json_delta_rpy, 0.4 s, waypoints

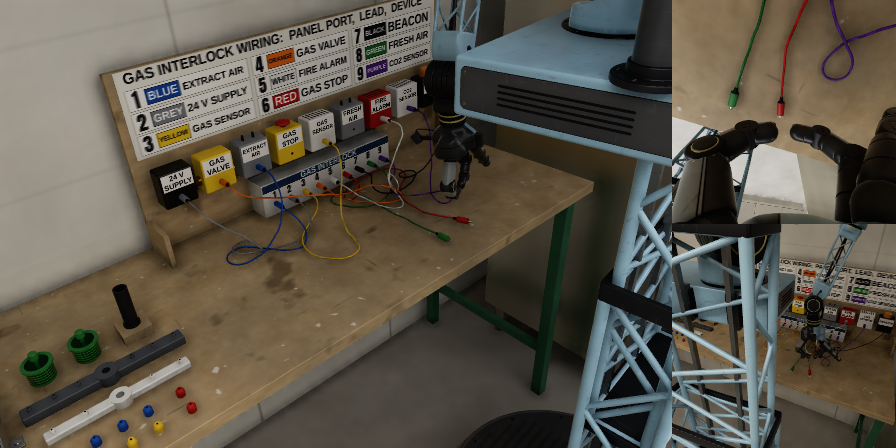R 435 -160 89, -6 -9 -99, 30 -95 6, 14, tips 0 -20 158, 30 125 157, 0 17 160, -30 124 157. Base. Camera -261 834 757, 65 -55 -53, -69 -72 -9

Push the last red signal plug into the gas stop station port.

{"arm": {"position": {"x": 3.6, "y": 0.4, "z": -22.1}, "rotation": {"roll": 0.0, "pitch": 0.0, "yaw": 0.3}, "thumb": {"thumb_x": 0.0, "thumb_y": -0.2, "thumb_z": 0.2}, "index": {"index_x": 0.0, "index_y": 0.8, "index_z": -0.8}, "middle": {"middle_x": 0.0, "middle_y": 0.1, "middle_z": 0.0}, "ring": {"ring_x": 0.0, "ring_y": 0.2, "ring_z": 0.0}}, "base": {"forward": 0.2, "left": 0.0, "turn_left": 0.0}}
